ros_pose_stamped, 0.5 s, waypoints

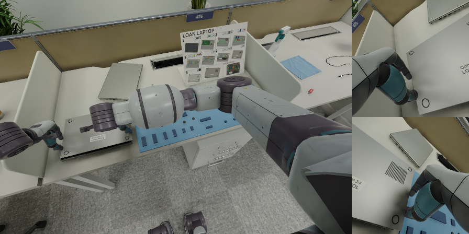R 574 102 810, -10 -13 -99, 99 -14 -8, 19, tips 21 30 154, 22 85 155, 9 54 93. L 574 416 817, -8 11 -99, -99 -14 7, 19, tips 21 -30 153, 23 -84 154, 9 -54 93. Base. Head -17 58. Camera 179 -19 1434, 51 -15 -85, -29 -96 0
right_pose: {position: {x: 0.5739, y: 0.1020, z: 0.8100}, orientation: {x: 0.750, y: 0.657, z: -0.083, w: 0.016}}
right_gripper: {position: 0.0194}
right_thumb: {thumb_x: 0.0207, thumb_y: 0.0297, thumb_z: 0.1536}
right_index: {index_x: 0.0224, index_y: 0.0851, index_z: 0.1550}
right_middle: {middle_x: 0.0088, middle_y: 0.0539, middle_z: 0.0932}
left_pose: {position: {x: 0.5743, y: 0.4161, z: 0.8173}, orientation: {x: -0.751, y: 0.657, z: 0.066, w: 0.013}}
left_gripper: {position: 0.0187}
left_thumb: {thumb_x: 0.0214, thumb_y: -0.0300, thumb_z: 0.1532}
left_index: {index_x: 0.0227, index_y: -0.0841, index_z: 0.1539}
left_middle: {middle_x: 0.0086, middle_y: -0.0543, middle_z: 0.0930}
base: {forward: 0.0000, left: 0.0000, turn_left: 0.000}
head: {pan: -0.290, tilt: 1.009}

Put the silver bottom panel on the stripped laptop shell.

right_pose: {position: {x: 0.5723, y: 0.1187, z: 0.7988}, orientation: {x: 0.746, y: 0.661, z: -0.080, w: 0.011}}
right_gripper: {position: 0.0173}
right_thumb: {thumb_x: 0.0209, thumb_y: 0.0298, thumb_z: 0.1537}
right_index: {index_x: 0.0234, index_y: 0.0809, index_z: 0.1543}
right_middle: {middle_x: 0.0080, middle_y: 0.0539, middle_z: 0.0925}
left_pose: {position: {x: 0.5741, y: 0.4278, z: 0.8052}, orientation: {x: -0.748, y: 0.661, z: 0.061, w: 0.012}}
left_gripper: {position: 0.0173}
left_thumb: {thumb_x: 0.0218, thumb_y: -0.0302, thumb_z: 0.1528}
left_index: {index_x: 0.0236, index_y: -0.0816, index_z: 0.1538}
left_middle: {middle_x: 0.0085, middle_y: -0.0544, middle_z: 0.0934}
